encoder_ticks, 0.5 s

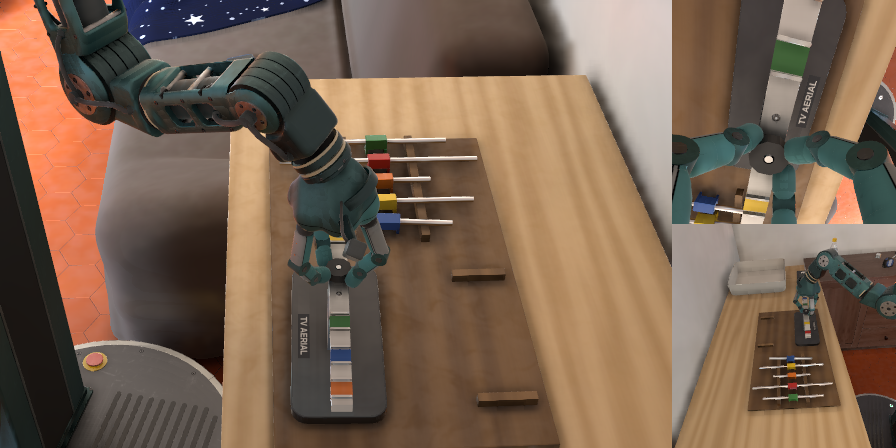R joints 26 10 107 13 -80 161, 454 -157 124, -2 0 -100, -100 8 2, 21, tips 0 -27 152, 8 4 146, -18 10 152. Torso joints 813. Camera 597 -924 916, -13 72 -68, 98 20 2
2341,2165,3261,2197,1134,3881,21,0,-27,152,8,4,146,-18,10,152,813

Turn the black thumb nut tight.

2324,2159,3270,2140,1163,3966,4,0,6,134,-3,-5,138,11,-12,127,814
